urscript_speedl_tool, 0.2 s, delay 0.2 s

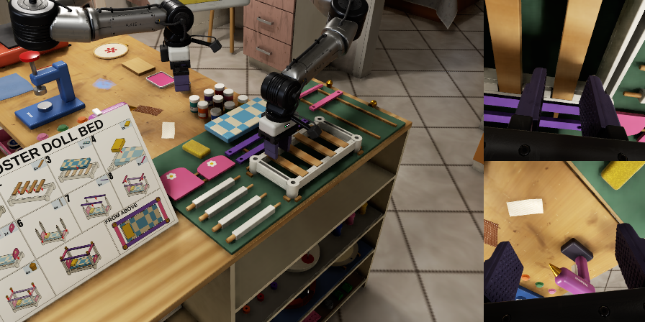R -164 627 1147, 0 100 0, 17 0 -99, 93. L 97 736 969, 0 100 0, -72 0 -69, 36. Base. Camera 817, 0 63 78, 100 -1 0

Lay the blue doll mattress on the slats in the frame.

speedl(in_tool([0.062, 0.108, 0.084, 0.02, 0.00, -0.74]), a=5) # right
rq_move(92) # right
speedl(in_tool([-0.101, -0.086, -0.014, 0.01, -0.02, 0.70]), a=5) # left
rq_move(93) # left
set_base([0.000, 0.000, 0.00])
